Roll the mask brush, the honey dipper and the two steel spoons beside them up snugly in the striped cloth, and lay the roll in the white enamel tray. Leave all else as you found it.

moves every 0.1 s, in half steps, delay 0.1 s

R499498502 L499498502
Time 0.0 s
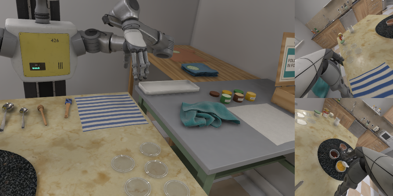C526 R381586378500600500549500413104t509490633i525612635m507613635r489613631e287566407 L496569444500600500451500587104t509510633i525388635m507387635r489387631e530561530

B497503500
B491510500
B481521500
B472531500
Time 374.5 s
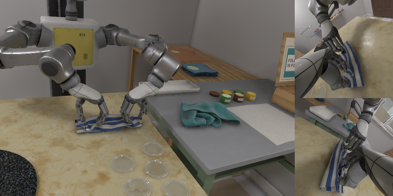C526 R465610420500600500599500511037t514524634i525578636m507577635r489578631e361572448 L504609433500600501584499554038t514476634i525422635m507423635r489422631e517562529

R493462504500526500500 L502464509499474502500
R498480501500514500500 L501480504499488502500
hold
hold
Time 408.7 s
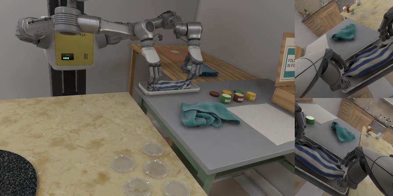C526 R521596504502599517541515410048t513519634i525583635m507583636r489583631e424539486 L567593527484597516460479589045t514480634i525419635m506418636r489418631e541538628

R496522501 L501526498510500503500e507498475
R498520501500500500500 L502526494e505502481
R498518501497500497500 L502526492497500497500
R498518501497500497500 L502524492491500495500
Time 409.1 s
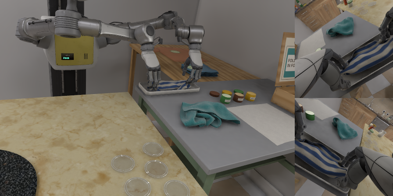C526 R520600505500598519541518410048t513519634i525583635m507583636r489583631e425542485 L567598528480595523460471587045t514480634i525419635m506418636r489418631e542538624

R498516499495500496500 L502522494485500494500
R498516499493500496500 L501520496481500493500
R498514499493500496500 L501518496480500490500
R498512499493500496500 L499516498480500490500
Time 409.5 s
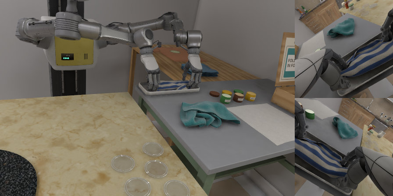C526 R520604504503599515541513410048t513519634i525583635m507583636r489583631e425544485 L568604526484598514460481589045t514480634i525419635m506418636r489418631e541540626

L498510499487500494500
Rm500501500 L498504501494500498500
hold
hold
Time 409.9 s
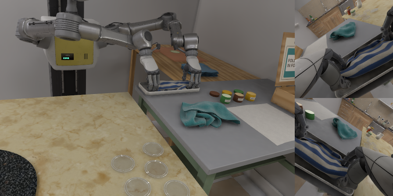C526 R521606504505599512542509410048t513519634i525583635m507582635r489583631e425544485 L568606525488599505459491591045t514480634i525419635m506419635r489418631e541541630

Rm500502501 Li500499501
hold
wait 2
L502500494500500500500i500498500
Rm499503501 L503500488
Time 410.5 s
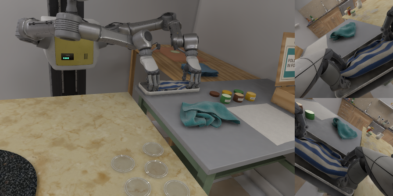C526 R521606504505599512542509410048t513519634i525583635m507582635r489583631e425544485 L568606525489599504459492591045t513480634i525419636m506419635r489418631e540541631

L504498487498500499500
L503494488
L503488490m501498501
L502480492
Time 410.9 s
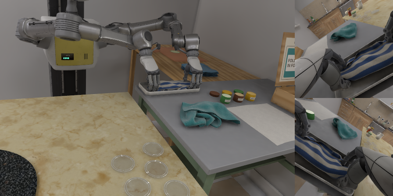C526 R521606504504599512542509410048t513519634i525583635m506582635r489583631e425544485 L570606522489599503459493591045t513480634i525418636m506420635r489418631e541541629

L501474496502500501500i500501500m500497500
Rm500503502 L502470501504500501500m500499500
Rm501503502 L499468502504500501500m499501500
L499470504504500501500m500501500
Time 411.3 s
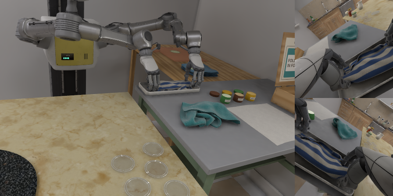C526 R521606504505599512542509410048t513518634i525583635m506582635r489583631e425544485 L571601522488599504459491591046t513480634i525418636m507417636r489418631e541540628

L497480503
hold
hold
Rm500504501 L498498499
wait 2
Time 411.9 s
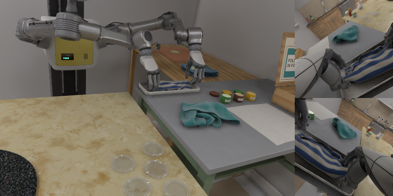C526 R521606504504599512542509409048t513518634i525583635m507582635r489583631e425544485 L571598522488599506459490591046t513480634i525418636m507418636r489418631e541539627

L498498499
hold
Rm500504501
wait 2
R498502501500500500500e503496505 L496492507t501496500i500504500m500504500r500503500
R498502501498500499500 L492488512499500498500t501495500i500506500m500506500r500505500
R496502501m500505501 L491488518495500496500t501495500i500506500m500506500
R496502499498500499500 L491494518495500496500t501496500i500506500m500506500r500505500
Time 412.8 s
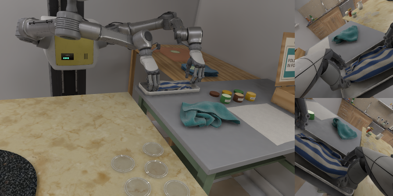C526 R521606504505599511542508409048t513518634i525583635m506582635r489583631e425543485 L570597523488599505459490591040t514477634i525422636m507421636r489421631e541539628

R498502499499500498500 L491504516494500498500t501496500r500504500
R498502499497500497500 L493512511494500498500t501496500r500504500
L494518507496500499500t500496499i500504499m500502499
R498502499498500499500 L496520505t500499500i500501500r500501500
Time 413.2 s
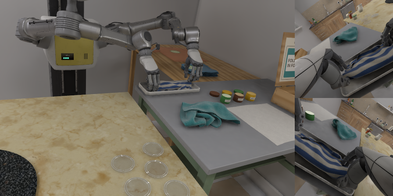C526 R521606504506599509542506409049t513518634i525583635m506584635r489583631e425543485 L569598526490599501459495591029t515473634i525428636m507427636r489426631e539540634

R496502499498500499500m500503501 L496518505498500499500
R496502499496500499500 L496516507i500498500
Rm501502501 L493512509
R498502501498500499500 L493510509498500499500t500499500
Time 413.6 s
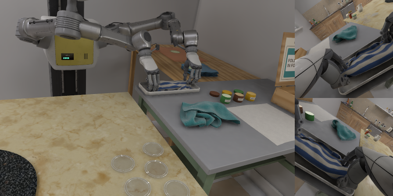C526 R521606504507600506542503409049t513518634i525583635m506584635r489583631e425542486 L569602527490600500459496591027t515472634i525428636m507428635r489427631e539540635

L494510507
R498502501499500498500 L496514505497500497500
L498516501497500497500
Rm500502502 L498514501496500499500
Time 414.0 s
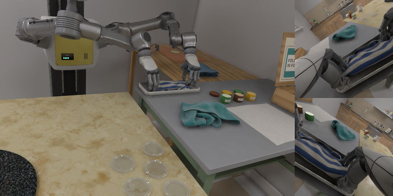C526 R521606504507600505542501409049t513518634i525583635m507584635r489583631e425542486 L568604528491600499459498591027t515471634i525428635m507428635r489427631e538541637

R498502499500500500500
L498502501498500499500
Rm500502501
hold
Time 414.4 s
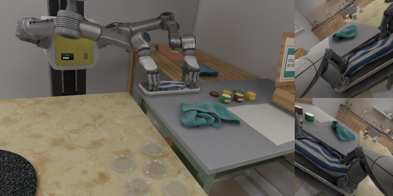C526 R521606504508600504542500409048t513518634i525583635m507583636r489583631e425542486 L568606528492600497459500591026t515471634i525428635m507428635r489427631e538541637

hold
Rt500502500i500498500m500498500r500498500 Lt500498500i500501500r500501500
R498500501t501505500i500495500m500494500r500495500 Lt501495500i500504500m500504500r500504500
Rt501505500r500495500 L498500499r500504500
Rt501505500i500495500m500494500r500495500 L499500498t501496500i500504500r500504500
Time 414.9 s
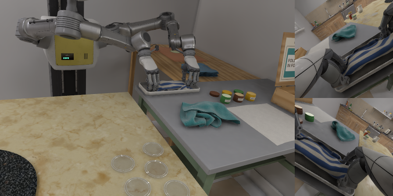C526 R521606504508600504542500409045t514520634i525581635m507581636r489581631e425542486 L568606528492600496459500591023t515469634i525429635m507429635r489428631e538541638

Rt501504500i500495500m500494500r500495500 L497500495t501496500i500504500m500504501r500504500
Rt501504500i500495500m500494500r500495500 L497500495i500504500r500504500
Rt501504500i500495500m500495500r500495500 L499502496t501496500i500504500m500504500r500504500
Rt501504500i500495500m500495500r500495500 L499502498t501496500i500504500m500504500r500504500
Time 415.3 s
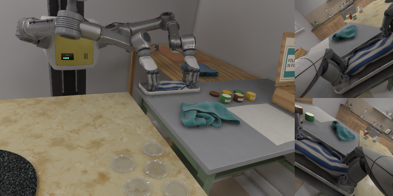C526 R521606504508600504542500409032t514526634i525574635m507574635r489574631e425542486 L568607527492600496459500591013t516464634i525434635m507435635r489434631e538541637

Rt501505500i500495500m500495500r500495500 Li500504500m500504500r500504500
Rt501505500i500495500m500495500r500495500 L496502499t501496500i500504500m500504501r500505500
Rt501505500i500495500m500495500r500495500 Lt501495500i500504500m500504501r500505500
R498500499t501505500i500495500m500495500r500495500 Li500504500m500504500r500505500
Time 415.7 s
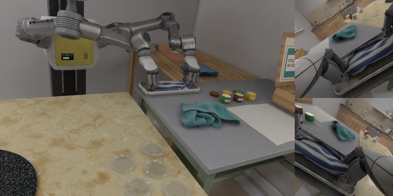C526 R521606504508600504542501409020t515531634i525568636m507567635r489567631e425542486 L568607527492600496459500591004t517461635i525440635m507441635r489440631e539541636

Rt501505500i500494500m500495500r500495500 Lt501494499i500505500m500505500r500505500
Rt501505500i500494500m500495500r500495500 Lt501497499i500505500m500505500r500505500
Rt501505500i500494500m500495500r500495500 L498504501i500506500m500506500r500505500
Rt501506500i500493500m500495500r500494500 Lt501490498i499504499m499502499
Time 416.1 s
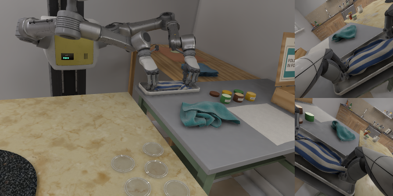C526 R521606504508600504542501409009t516536635i525562636m507561635r489561632e425543486 L568606527492600496459500591002t516462636i525443636m507445636r489446631e539541636

Rt501506500i500493499m500495500r500494500 Lt502481495i498507497m499503498
Rt501507500i500492499m500495500r500494500 Lt503473491i498509495m499505496
Rt501506499i500492498m500494500r500495500 Lt503473491i498509496m500507497
Rt501507498i499495498m499498499 Lt503473491i498509496
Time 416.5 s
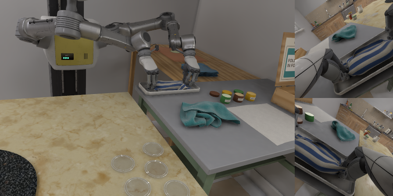C526 R521606504508600504542501409003t516538636i526558637m507556636r489554632e425542486 L568606527492600496459500591000t516462636i524447635m506445636r489449631e539541636

Rt502516495i497490497m499496498 Lt503473491
Rt503523492i496488495m499494496 Lt503473490
Rt503526491i496486495m500493497 Lt503472490
Rt503525491 Lt503472490
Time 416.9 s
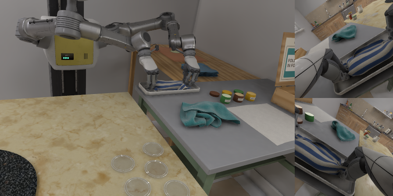C526 R521606504508600504542501409001t517539635i526556636m506555636r489551632e425542486 L568606527492600496459500591000t516462636i524447635m507445636r489449631e539541636

Rt503524492 Lt503472490i498510496m499508496
Rt503524491 Lt503472490
Rt503524491 Lt503472490
Rt503524491 Lt503472490
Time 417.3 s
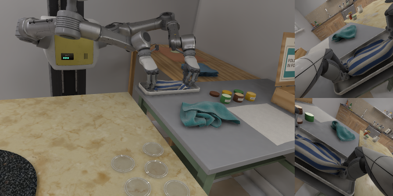C526 R521606504508600504542501409000t517540635i525557636m507556636r489551632e425542486 L568606527492600496459500591000t516462636i524447635m507445636r489449631e539541636

Rt503524491 Lt503472490
Rt503524491 Lt503472490
Rt503524491 Lt503472490
Rt503524491 Lt503472490
Rt503524491 Lt503472490
Rt503524491 Lt503472490
Rt503524491 Lt503472490
Rt503524491 Lt503472490
Rt503524491 Lt503472490
Rt503524491 Lt503472490
Rt503524491 Lt503472490
Rt503524491 Lt503472490
Rt503524491 Lt503472490
Rt503524491 Lt503472490
Rt503524491 Lt503472490
Rt503524491 Lt503472490
Rt503524491 Lt503472490
Rt503524491 Lt503472490
Rt503524491 Lt503472490
Rt503524491 Lt503472490
Rt503524491 Lt503472490
Rt503524491 Lt503472490
Rt503524491 Lt503472490
Rt503524491 Lt503472490
Rt503524491 Lt503472490
Rt503524491 Lt503472490
Rt503524491 Lt503472490
Rt503524491 Lt503472490
Rt503524491 Lt503473490
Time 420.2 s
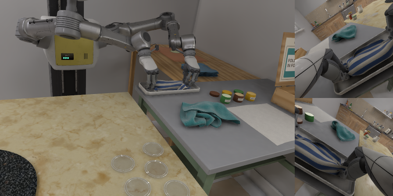C526 R521606504508600504542501409000t517540635i525557636m507556636r489551632e425542486 L568606527492600496459500591000t516462636i524447635m507445636r489449631e539541636

Rt503524491 L498504499t503473490
R499494502502500501500t503524491 L496496499504500501500t503472490
R499484502506500502500t503524491 L496488499506500502500t503472490
R499474502507500504500t503523491 L495476496508500502500t503473490
R499466502509500505500t503523491 L495466496509500505500t503473490
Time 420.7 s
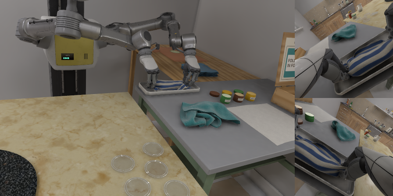C526 R521605504507600507542504409000t517540635i525556636m507556636r489551632e425542486 L568605527491600499459497591000t516462636i524447635m507445636r489449631e539541635

R499462504511500505500t503523492 L494460498511500505500t503473490
R499460502513500506500t503523492 L494460498513500506500t503473490
R499460504513500506500t503523492 L495458496515500506500t503473490
R497464503513500506500t503524492 L497462497513500506500t503473490
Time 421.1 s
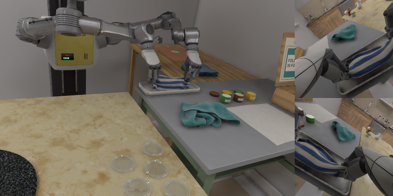C526 R521597505502599515541513410000t517540635i525556636m507556637r489551632e425540486 L567598526487599507459488591000t516461636i524447635m507445636r489449631e540540632

R498476501t503523492 L496474499t503473491
Rt503524491 L496488501504500501500t503473491
Rt503524491 Lt503473491
Rt503524491 Lt503473490
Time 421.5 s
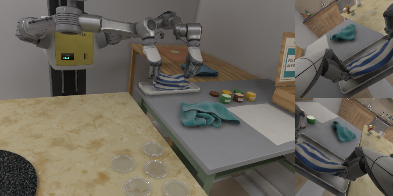C526 R521593505500598520541518411000t517540636i525556636m507557637r489551632e425538487 L567594526485598512460482590000t516461636i524446635m507445636r489449631e541539629

Rt503524491 Lt503473490
Rt503524491 Lt503473490
Rt503524491 Lt503473490
R496498499t503524491 Lt503473490
Rt503524491 Lt503473490
Rt503524491 Lt503473490
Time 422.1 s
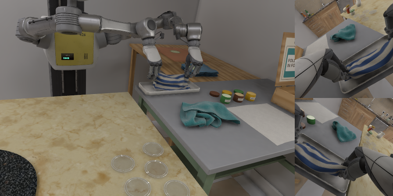C526 R521593505500598520541518410000t517540636i525556636m507557637r489551632e425538487 L567594526485598512460482590000t516461636i524446636m507445636r489449631e541539628

Rt503524491 Lt503473490
Rt503524491 Lt503473490
Rt503524491 Lt503473490
Rt503524491 Lt503473490
Rt503524491 Lt503473490
Rt503524491 Lt503473490
Rt503524491 Lt503473490
Rt503524491 Lt503473490
Rt503524491 Lt503473490
Rt503524491 Lt503473490
Rt503524491 Lt503473490
Rt503524491 Lt503473490
Rt503524491 Lt503473490
Rt503524491 Lt503473490
Rt503524491 Lt503473490
Rt503524491 Lt503473490
Rt503524491 Lt503473490
Rt503524491 Lt503473490
Rt503524491 Lt503473490
Rt503524491 Lt503473490
Rt503524491 Lt503473490
Rt503524491 Lt503473490
R498496501504500501500t503524491 L498496501502500501500t503473490
R496490505513500506500t503524491 L496490505511500505500t503473490
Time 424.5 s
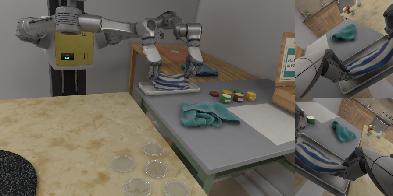C526 R521593505500598520541518410000t517540636i525556636m507557637r489551632e425538487 L567594526485598512459482590000t516461636i524446636m507445636r489449631e541539628

R493484511521500508500t503524491 L496482507520500510500t503473490
R491480512526500511500t503524491 L493478509526500511500t503473490
R491478510526500511500t503524491 L491478510528500512500t503473490
R492478512526500511500t503524491 L491476510528500512500t503473490
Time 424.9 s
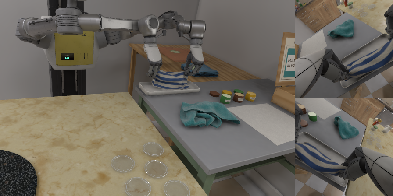C526 R520590507494594534539534414000t517540636i525556636m507557637r489551632e425539487 L566591528478594526461467586000t516461636i524446636m507445636r489449631e542538623

R492480512524500511500t503524491e514500516 L493478511524500511500t503473490
R493488509515500506500t503524491 L494486507515502506500t503473490
Rt503524491 Lt503473490
Rt503524491m499491495 L498496501502500501500t503473490
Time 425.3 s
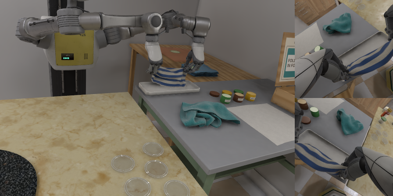C526 R519587510489588546537547420000t517540636i525556636m507557637r489551632e426539489 L565587531473588539464453581000t517461636i524446636m507445636r489449631e543536616

R498496501500500500500t503524491 Lt503473490
Rt503524491 Lt503473490
Rt503523491 Lt503473490
Rt503523491m498491496 Lt503473490
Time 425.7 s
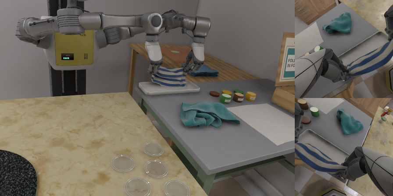C526 R519587510489588547537547420000t517541635i525556636m508557637r489551632e426539489 L565587530472588539464453580000t517461636i524446636m507445636r489449631e543536615

Rt503523491 Lt503473490
Rt503523491 Lt503473490
Rt503524491 Lt503473490
Rt503524491 Lt503473490
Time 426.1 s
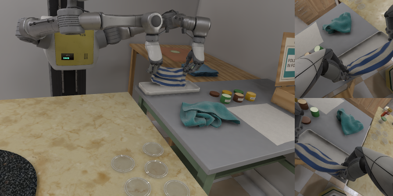C526 R519587510489588547537547420000t517540635i525556636m506557637r489551632e426539489 L565587530472588539464453580000t517461636i524446636m507445636r489449631e543536615

Rt503524491 Lt503473490
Rt503524491 Lt503473490
Rt503524491 Lt503473490
Rt503524491 Lt503473490
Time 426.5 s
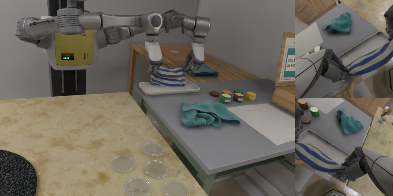C526 R519587510489588546537547420000t517540635i525556636m506556637r489551632e426539489 L565587530472588539464453580000t517461636i524446636m507445636r489449631e543536615

Rt503524491 Lt503473490
Rt503524491 Lt503473490
Rt503524491 Lt503473490
Rt503524491 Lt503473490
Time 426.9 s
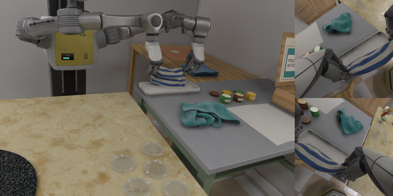C526 R519587510489588547537547420000t517540635i525556636m506556637r489551632e426539489 L565587530472588539464453580000t517461636i524446636m507445636r489449631e543536615

Rt503524491 Lt503473490
Rt503524491 Lt503473490
Rt503524491 Lt503473490
Rt503524491 Lt503473490
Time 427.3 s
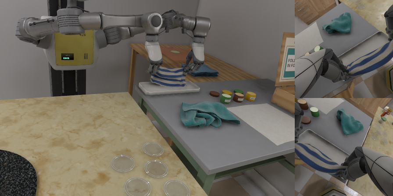C526 R519587510489588547537547420000t517540635i525556636m506556637r489551632e426539489 L565587530472588539464453580000t517461636i524446636m507445636r489449631e543536615

Rt503523491 Lt503473490
Rt503524491 Lt503473490
Rt503523491 Lt503473490
Rt503523491 Lt503473490
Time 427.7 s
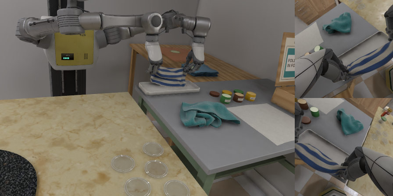C526 R519587510489588547537547420000t517540635i525556636m506556637r489551632e426539489 L565587530472588539464453580000t517461636i524446636m507445636r489449631e543536615

Rt503523491 Lt503473490
Rt503523491 Lt503473490
Rt503524491 Lt503473490
Rt503524491 Lt503473490
Rt503523491 Lt503473490
Rt503523491 Lt503473490
Rt503523491 Lt503473490
Rt503524492 Lt503473490
Rt503524492 Lt503473490
Rt503524491 Lt503473490
Rt503523491 Lt503473490
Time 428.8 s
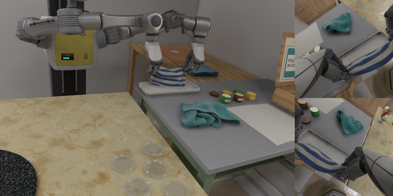C526 R519587510489588547537547420000t517541635i525556636m506556637r489551632e426539489 L565587530472588539464453580000t517461636i524446636m507445636r489449631e543536615

Rt503523491 Lt503473490
Rt503523491 Lt503473490
Rt503523491 Lt503473490
Rt503523491 Lt503473490
Rt503524491 Lt503473490
Rt503524491 Lt503473490
Rt503524491 Lt503473490
Rt503523491 Lt503473490
Rt503523491 Lt503473490
Rt503524491 Lt503473490
Rt503524491 Lt503473490
Rt503524491 Lt503473490
Rt503523491 Lt503473490
Rt503523491 Lt503473490
Rt503524491 Lt503473490
Rt503524491 Lt503473490
Rt503524491 Lt503473490
Rt503524491 Lt503473490
Rt503524491 Lt503473490
Rt503524491 Lt503473490
Rt503524491 Lt503473490
Rt503524491 Lt503473490
Rt503524491 Lt503473490
Rt503524491 Lt503473490
Rt503524491 Lt503473490
Rt503524491 Lt503473490
Rt503524491 Lt503473490
Rt503524491 Lt503473490
Rt503524491 Lt503473490
Rt503524491 Lt503473490
Rt503524491 Lt503473490
Rt503524491 Lt503473490
Rt503524491 Lt503473490
Rt503524491 Lt503473490
Rt503524491 Lt503473490
Rt503524491 Lt503473490
Rt503524491 Lt503473490
Rt503524491 Lt503473490
Rt503524491 Lt503473490
Rt503524491 Lt503473490
Rt503524491 Lt503473490
Rt503524491 Lt503473490
Rt503524491 Lt503473490
Rt503524491 Lt503473490
Rt503524491 Lt503473490
Rt503524491 Lt503473490
Rt503524491 Lt503473490
Rt503524491 Lt503473490
Rt503524491 Lt503473490
Rt503524491 Lt503473490
Rt503524491 Lt503473490
Rt503524491 Lt503473490
Rt503524491 Lt503473490
Rt503524491 Lt503473490
Rt503524491 Lt503473490
Rt503524491 Lt503473490
Rt503524491 Lt503473490
Rt503524491 Lt503473490
Rt503524491 Lt503473490
Rt503524491 Lt503473490
Rt503524491 Lt503473490
Rt503524491 Lt503473490
Rt503524491 Lt503473490
Rt503524491 Lt503473490
Rt503524491 Lt503473490
Rt503524491 Lt503473490
Rt503524491 Lt503473490
Rt503524491 Lt503473490
Rt503524491 Lt503473490
Rt503524491 Lt503473490
Rt503524491 Lt503473490
Rt503524491 Lt503473490
Rt503524491 Lt503473490
Rt503524491 Lt503473490
Rt503524491 Lt503473490
Rt503524491 Lt503473490
Rt503524491 Lt503473490
Rt503524491 Lt503473490
Rt503524491 Lt503473490
Rt503524491 Lt503473490
Rt503524491 Lt503473490
Rt503524491 Lt503473490
Rt503524491 Lt503473490
Rt503524491 Lt503473490
Rt503524491 Lt503473490
Rt503524491 Lt503473490
Rt503524491 Lt503473490
Rt503524491 Lt503473490
Rt503524491 Lt503473490
Rt503524491 Lt503473490
Rt503524491 Lt503473490
Rt503524491 Lt503473490
Rt503524491 Lt503473490
Rt503524491 Lt503473490
Rt503524491 Lt503473490
Rt503524491 Lt503473490
Rt503524491 Lt503473490
Rt503524491 Lt503473490
Rt503524491 Lt503473490
Rt503524491 Lt503473490
Rt503524491 Lt503473490
Rt503524491 Lt503473490
Rt503524491 Lt503473490
Rt503524491 Lt503473490
Rt503524491 Lt503473490
Rt503524491 Lt503473490
Rt503524491 Lt503473490
Rt503524491 Lt503473490
Rt503524491 Lt503473490
Rt503524491 Lt503473490
Rt503524491 Lt503473490
Rt503524491 Lt503473490
R495498503t503524491 L495496503t503473490
R489490516496500499500t503524491 L489488516497500497500t503473490
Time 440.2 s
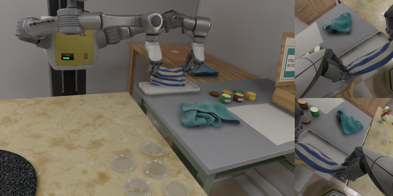C526 R519587510489588547537547420000t517541635i525556636m506556637r489551632e426539489 L565587530472588539464453580000t517461636i524446636m507445636r489449631e543536615

R480482534491500495500t503524491 L480480534491500495500t503473490
R474482549491500495500t503523491 L474482549491500495500t503473490
R471490552t503523491 L473490555495500496500t503473490
R475502547498500499500t503524491 L476502549498500499500t503473490
